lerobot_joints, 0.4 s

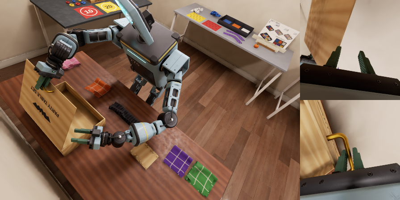R joints 121 16 -70 69 52 -82 -43, 734 -107 344, 70 0 -72, 72 2 70, 15. L joints 84 35 -55 69 -22 23 -108, 744 163 236, 67 -74 10, 71 67 21, 46. Torso joints 402. Base. Camera 870 565 1005, -57 -30 -76, -64 74 19
{"right_j1.pos": 120.6, "right_j2.pos": 16.3, "right_j3.pos": -69.6, "right_j4.pos": 69.2, "right_j5.pos": 51.5, "right_j6.pos": -82.1, "right_j7.pos": -42.9, "right_grip.pos": 14, "left_j1.pos": 84.4, "left_j2.pos": 34.9, "left_j3.pos": -55.1, "left_j4.pos": 68.9, "left_j5.pos": -21.7, "left_j6.pos": 22.9, "left_j7.pos": -108.4, "left_grip.pos": 42, "t1.pos": 402.1, "forward.pos": 0.0, "left.pos": 0.0, "turn_left.pos": 0.0}

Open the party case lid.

{"right_j1.pos": 120.6, "right_j2.pos": 16.3, "right_j3.pos": -69.6, "right_j4.pos": 69.2, "right_j5.pos": 51.5, "right_j6.pos": -82.1, "right_j7.pos": -42.9, "right_grip.pos": 14, "left_j1.pos": 84.5, "left_j2.pos": 34.2, "left_j3.pos": -55.4, "left_j4.pos": 69.2, "left_j5.pos": -22.0, "left_j6.pos": 21.9, "left_j7.pos": -108.2, "left_grip.pos": 42, "t1.pos": 402.1, "forward.pos": 0.0, "left.pos": 0.2, "turn_left.pos": 0.0}
